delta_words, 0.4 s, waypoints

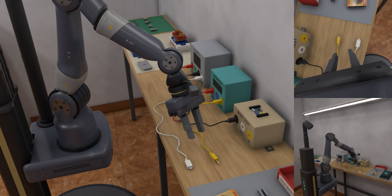R 96 595 788, 27 91 -30, -75 0 -66, 34. Base. Camera 674, -4 51 86, 100 8 0

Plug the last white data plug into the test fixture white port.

R left 32 down 11 near 38 tipnear 1 cw 22 tipright 1 B500500500
